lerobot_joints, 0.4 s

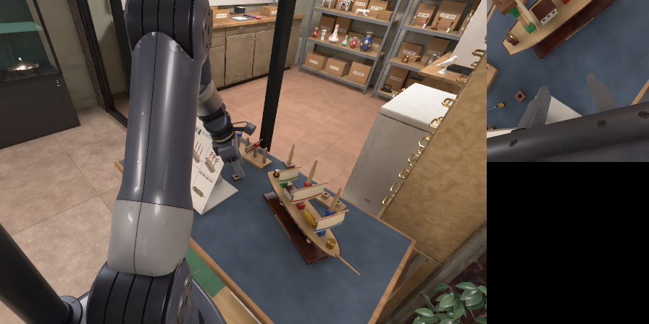R joints -39 40 89 -32 51 -78, 486 224 992, 32 -28 -91, -68 -73 -1, 54. Torso joints 576. Base. Camera 20 -192 1506, 59 52 -62, 70 -71 8
{"j1.pos": -38.9, "j2.pos": 40.1, "j3.pos": 88.8, "j4.pos": -32.4, "j5.pos": 51.3, "j6.pos": -77.5, "grip.pos": 49, "t1.pos": 576.3, "forward.pos": 0.0, "left.pos": 0.0, "turn_left.pos": 0.0}

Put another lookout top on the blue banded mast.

{"j1.pos": -50.2, "j2.pos": 48.7, "j3.pos": 87.3, "j4.pos": -28.0, "j5.pos": 54.6, "j6.pos": -53.8, "grip.pos": 49, "t1.pos": 576.3, "forward.pos": 0.1, "left.pos": 0.0, "turn_left.pos": 0.0}
